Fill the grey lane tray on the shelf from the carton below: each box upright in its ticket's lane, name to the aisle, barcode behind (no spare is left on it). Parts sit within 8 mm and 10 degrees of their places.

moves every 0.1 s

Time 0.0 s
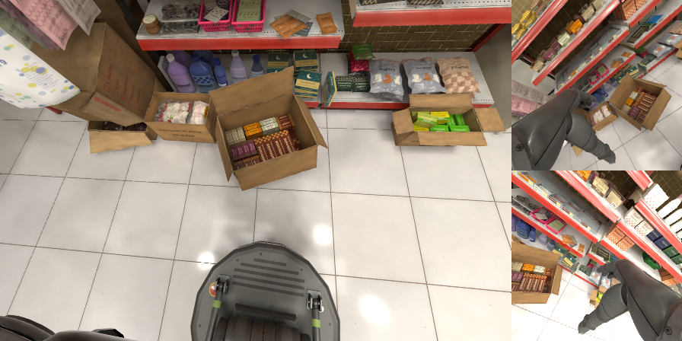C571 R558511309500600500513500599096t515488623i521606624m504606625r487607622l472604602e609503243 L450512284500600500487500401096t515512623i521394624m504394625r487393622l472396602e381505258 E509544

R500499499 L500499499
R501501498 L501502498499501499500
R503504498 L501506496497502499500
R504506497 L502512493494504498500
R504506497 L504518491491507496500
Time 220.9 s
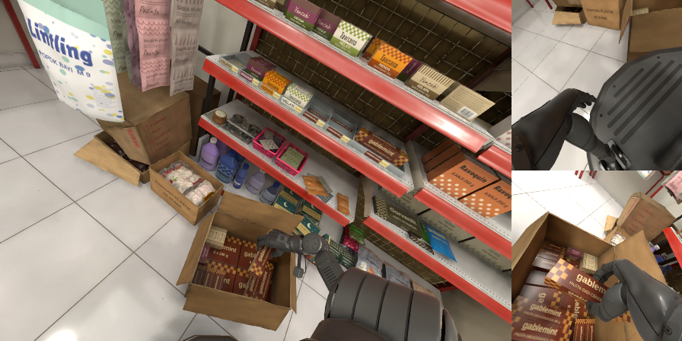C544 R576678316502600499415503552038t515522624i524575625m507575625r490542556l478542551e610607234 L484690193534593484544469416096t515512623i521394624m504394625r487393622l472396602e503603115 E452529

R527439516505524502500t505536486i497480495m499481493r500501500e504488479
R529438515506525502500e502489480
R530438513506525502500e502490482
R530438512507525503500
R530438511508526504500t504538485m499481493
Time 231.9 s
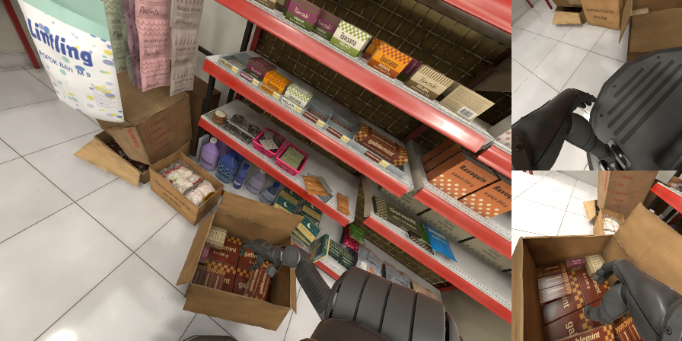C544 R558693308483596480439506579052t515513624i524581626m506580626r490540566l478539559e604613233 L484690193534593484544469416096t515512623i521394624m504394625r487393622l472396602e503604115 E452529

R478556490495488497500
R485547493496491498500
R492533497498495499500
R496521499499497500500
R499509500
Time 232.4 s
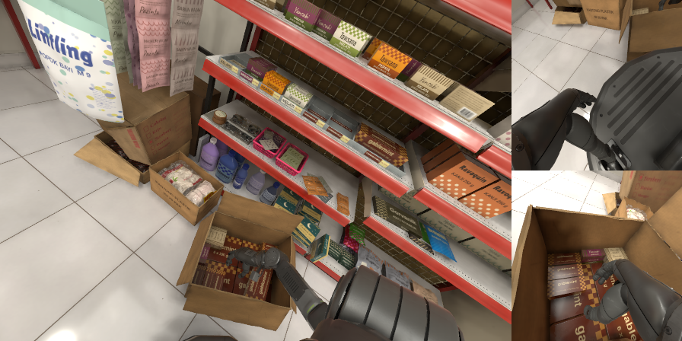C544 R552715304489595471429513569052t515513624i524581626m506580626r490540566l478539559e595621244 L484690193534593484544469416096t515512623i521394624m504394625r487393622l472396602e503604115 E452529

R500503500
hold
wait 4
R501499500
hold
hold
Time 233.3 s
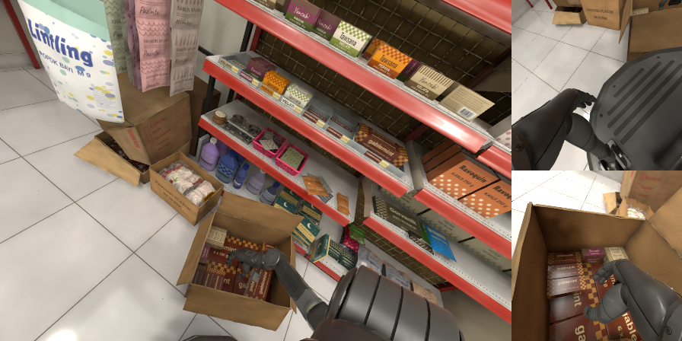C544 R552716305489595472429512569052t515513624i524581626m506580626r490540566l478539559e595622245 L484690193534593484544469416096t515512623i521394624m504394625r487393622l472396602e503604115 E452529

hold
R500502500
R500507500
R500515500
R500520500
R500522500
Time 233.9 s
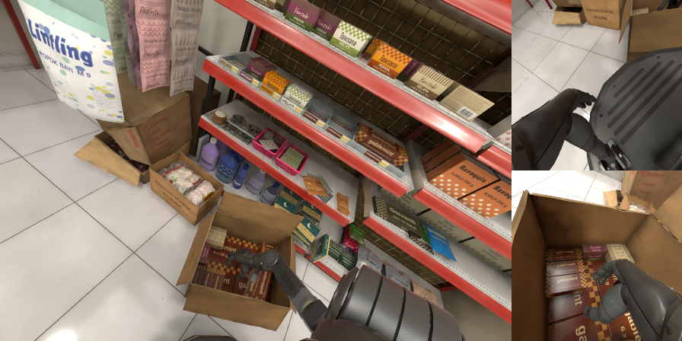C544 R552720305489595471429513569052t515513624i524581626m506580626r490540566l478539559e592624247 L484690193534593484544469416096t515512623i521394624m504394625r487393622l472396602e503604115 E452529

R500520500
R500519500
R500518500
R501515500
R500512499
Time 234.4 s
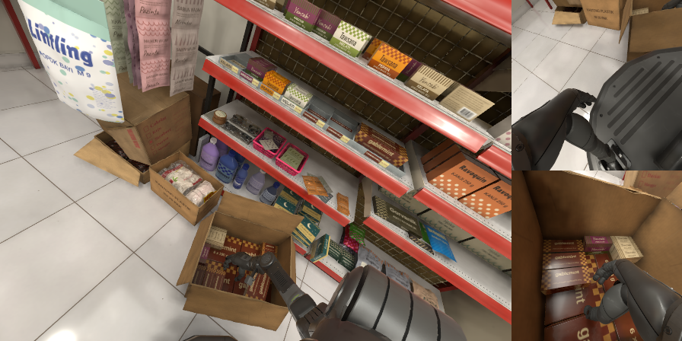C544 R552732305489595471428512569052t515513624i524581626m506580626r490540566l478539559e585627252 L484690193534593484544469416096t515512623i521394624m504394625r487393622l472396602e503604115 E452529

R499507491
R498502484
R503499486
R509499493
R512500494i501495500
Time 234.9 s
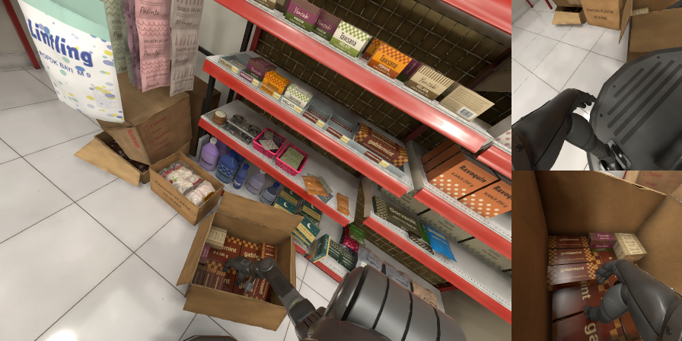C544 R553733301489595472429512569054t515513624i522585625m506580626r490540566l478539559e585627249 L484690193534593484544469416096t515512623i521394624m504394625r487393622l472396602e503604115 E452529

R512500494i502494500
R512500493i502493500
R512500493i502492500
R512500492
R511500492i502492499
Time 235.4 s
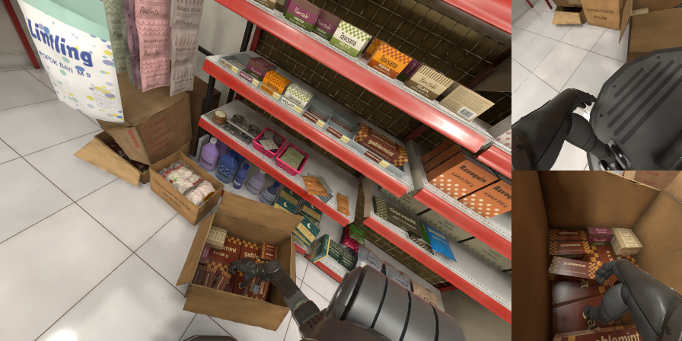C544 R559733300489596473429512570054t515513624i523583626m506580626r490540566l478539559e587626249 L484690193534593484544469416096t515512623i521394624m504394625r487393622l472396602e503604115 E452529

R510500497i502492499
R508498503i503493499
R504493505
R502487503
R501484500i499503501
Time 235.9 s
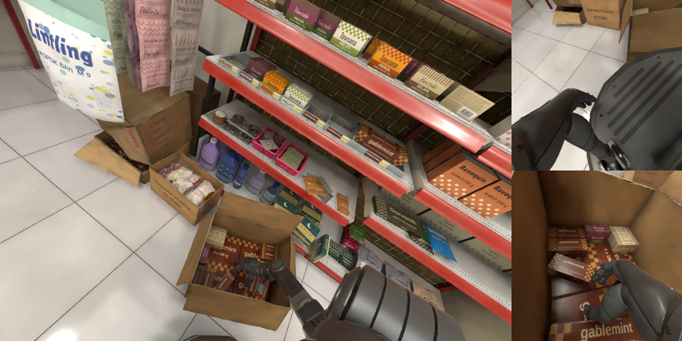C544 R563731300489595472429512569049t515513624i525575624m506580626r490540566l478539559e589625249 L484690193534593484544469416096t515512623i521394624m504394625r487393622l472396602e503604115 E452529

R499483500i498505501
R492483500500497502500
R483484500501494504500
R473483497501491505500i500501500
R467482494500491506500
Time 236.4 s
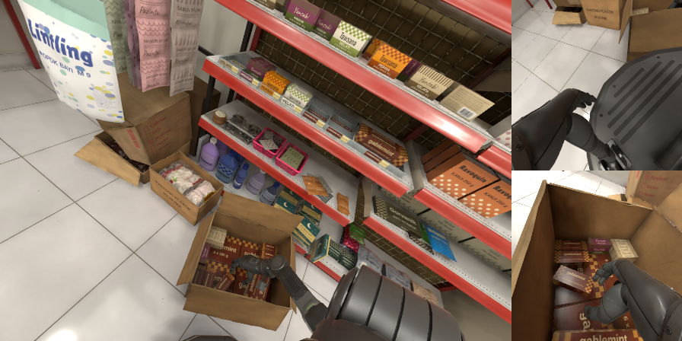C544 R557723300487595472423509563052t515513624i523580625m506580626r490540566l478539559e593623245 L484690193534593484544469416096t515512623i521394624m504394625r487393622l472396602e503604115 E452529

R472487494500493505500
R482494496500495503500
R490498498
hold
hold
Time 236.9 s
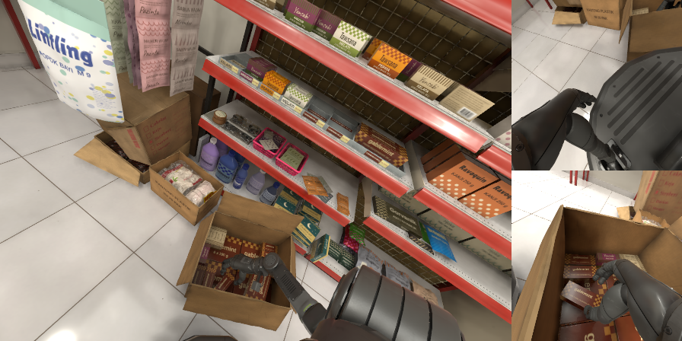C544 R548720298485594471418505557052t515513624i524580625m506580626r490540566l478539559e593623245 L484690193534593484544469416096t515512623i521394624m504394625r487393622l472396602e503604115 E452529

hold
R500505500
R501511500499502500500
R501517501499504500500
R502521501499504500500
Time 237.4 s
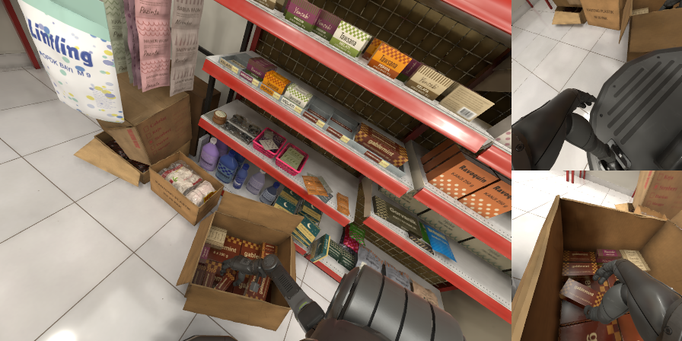C544 R548725298484594470420505560052t515513624i524580625m506580626r490540566l478539559e590625247 L484690193534593484544469416096t515512623i521394624m504394625r487393622l472396602e503604115 E452529

R501522500
R501519500500501500500
R500514500
R500509500
R500506500
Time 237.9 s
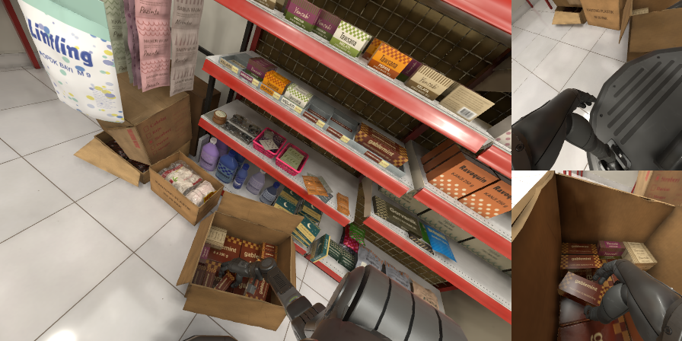C544 R549733298483594470421505561052t515513624i524580625m506580626r490540566l478539559e583628252 L484690193534593484544469416096t515512623i521394624m504394625r487393622l472396602e503604115 E452529

R500504500
hold
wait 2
Rt500503500i500498500m500498500
Rt500508499i500496500m500496499r500500498l501500499
Rt500504500i500496500m500496500r499500500l501500501
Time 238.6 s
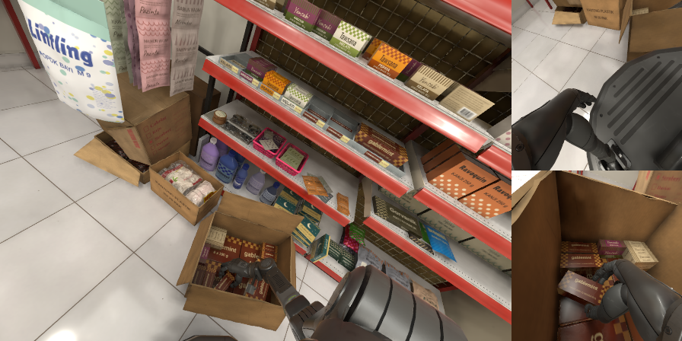C544 R549734298483594470421505561045t515518624i524578625m506578625r490540565l479539559e582628252 L484690193534593484544469416096t515512623i521394624m504394625r487393622l472396602e503604115 E452529

Rt500512498i500494499m500494498r500500499l501500500
Rt501522495i499488498m500488497r500500497l500500498
Rt500498500i501500500m500500501r500500501l500499500
Rt500502500i500498500m500498500r500500501l500500501
Rt501515497i499492499m500492498r500501500l500500499
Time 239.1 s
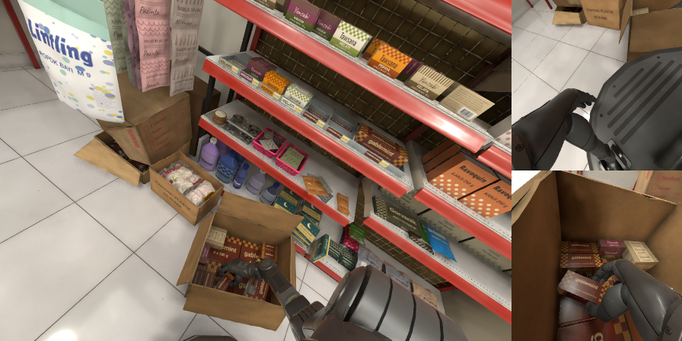C544 R549734298483594470421505561040t515520624i524575625m506575625r490540566l479539559e582628252 L484690193534593484544469416096t515512623i521394624m504394625r487393622l472396602e503604115 E452529

Rt502528492i498486497m500486495r500500497
Rt502526493i499487497m500488496r500500497l501500497
Rt504536487i498482495m499482494r500500497l501501498
Rt504538485i498481495m499481493r500500497l501501498
Rt505540483i498478494m499479492l500500498
Rt505540483m499478492r500500497l500500498
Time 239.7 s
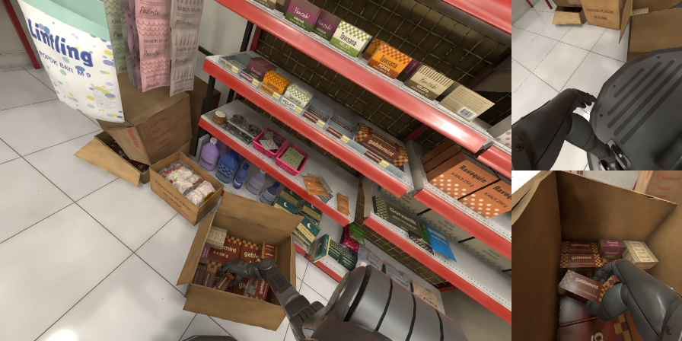C544 R549734298483594470421505561035t515523624i523573625m506574625r490540561l479540555e582628252 L484690193534593484544469416096t515512623i521394624m504394625r487393622l472396602e503604115 E452529

R501496501l500500498
R502491502r500501497l500501498
R503482503l500501498
R501472502
R500470500t505541483m499479493r499501499l500501499
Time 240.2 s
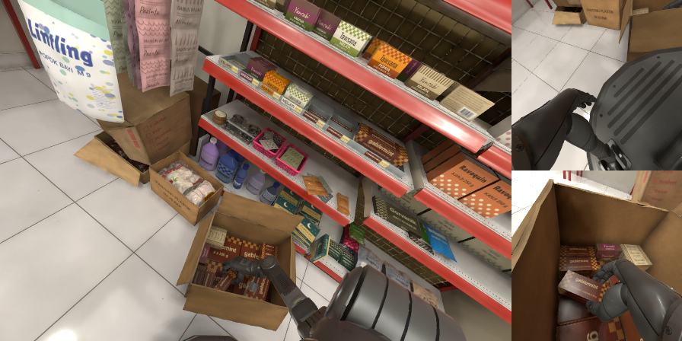C544 R549727299483594470421506561035t515523624i524573625m506573625r490541557l478541552e587626249 L484690193534593484544469416096t515512623i521394624m504394625r487393622l472396602e503604115 E452529

R500476499
R500485499
R499493500i497478494m500479492r500501499l500500499
hold
hold
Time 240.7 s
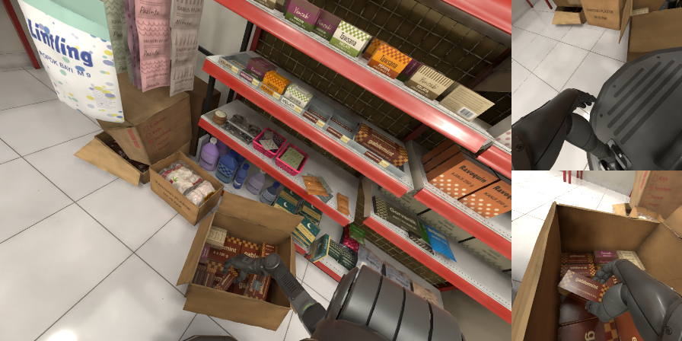C544 R549721299483594470421506561035t516523624i523573625m507573625r490542556l478542551e592623245 L484690193534593484544469416096t515512623i521394624m504394625r487393622l472396602e503604115 E452529

R500499500
R500498500
R501492501
R502485503502502499500
R504472509505505498500
R506461514507509498500
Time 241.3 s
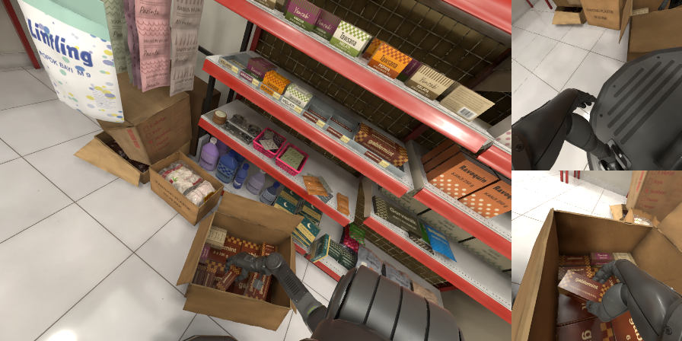C544 R550715300484595473423505564035t516523624i523573625m507573625r490542556l478542551e595621242 L484690193534593484544469416096t515512623i521394624m504394625r487393622l472396602e503604115 E452529

R510449521510513498500
R513442526511516497500e514484471
R515440529512517497500
R516440531512518497500e507488479
R516439532511519498500e506489485
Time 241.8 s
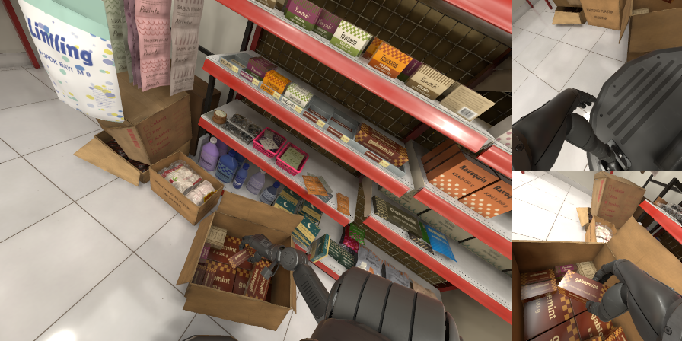C544 R557686315484599497443494582035t516523624i523573625m507573625r490542556l478542551e603613229 L484690193534593484544469415096t515512623i521394624m504394625r487393622l472396602e503603115 E452529

R516440533510519498500e509489493
R516441532509518499500e505494496
R516441532509518500500e503498500
R517440531508518501500e498504503
R518439531507518502500
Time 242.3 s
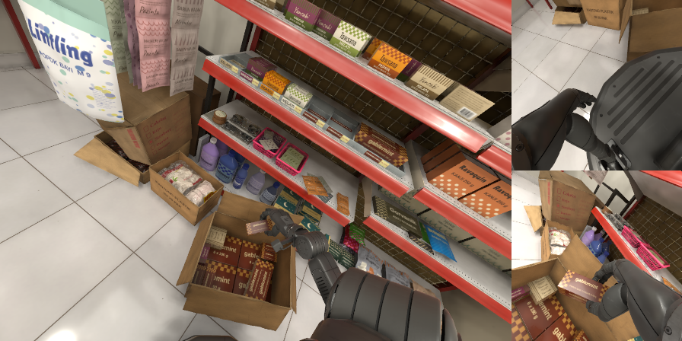C544 R566656332488598518472480594035t516523624i523573625m507573625r490542556l478542551e605611228 L484690193534593484544469415096t515512623i521394624m504394625r487393622l472396602e503604115 E452529

R518439529506517503500
R518438528506517504500
R519438526505516505500
R519437525504515505500
R519436523504514506500
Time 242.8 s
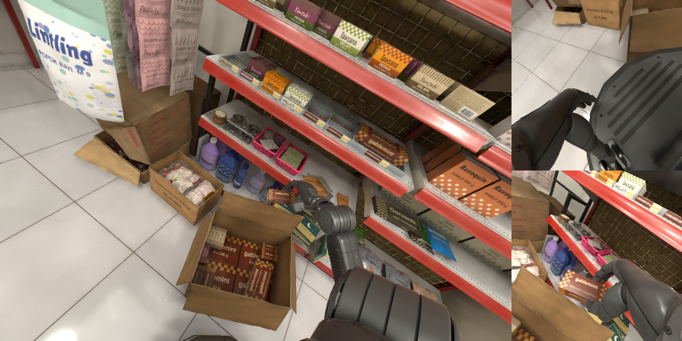C544 R576624347487595530503470595035t516523624i523573625m507573625r490542556l478542551e604615240 L484690193534593484544469415096t515512623i521394624m504394625r487393622l472396602e503603115 E452529

R519436520504513507500
R520434517503512508500
R520434516503512509500
R520434514504511509500
R521433513504510509500
